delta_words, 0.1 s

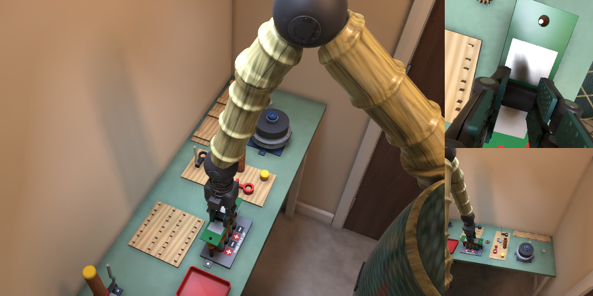R -6 1061 655, 0 100 -1, 90 0 -43, 29. Base. Camera 1195, 0 76 65, 100 0 0

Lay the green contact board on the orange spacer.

R down 4 tipaway 0 close 8 B500500500
